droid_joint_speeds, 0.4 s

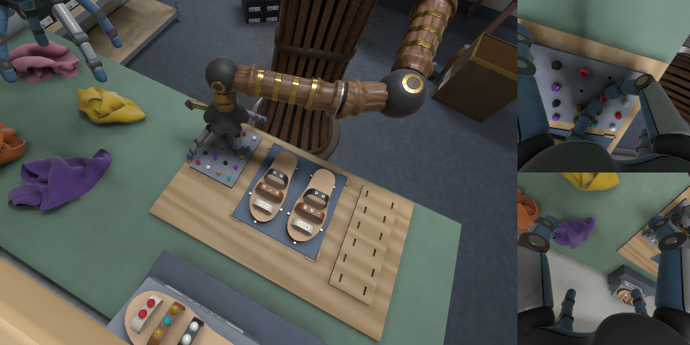R joints 93 92 -68 109 95 -95 -43, 555 -607 350, 28 1 -96, 47 87 14, 195, tips 0 -110 179, 109 0 179, 0 109 179, -109 0 179. L joints -10 74 -89 85 74 -90 135, 506 -292 24, -1 0 -100, -76 -65 1, 13, tips 0 16 162, 141 0 161, 0 -16 162, -142 0 161. Torso joints 265. Camera 945 -174 743, -42 0 -91, -13 99 6

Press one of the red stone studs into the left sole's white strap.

[0.00, 0.00, 0.00, 0.00, 0.00, 0.00, 0.00, 0.00, 0.000, 0.000, 0.000, 0.000, 0.000, 0.000, 0.000, 0.000, 0.000, 0.000, 0.000, 0.000, 0.03, 0.13, 0.07, 0.07, 0.13, -0.10, 0.03, 1.00, 0.000, -0.003, -0.002, -0.021, 0.000, 0.015, 0.000, 0.002, -0.002, 0.010, 0.000, 0.008, 0.001]
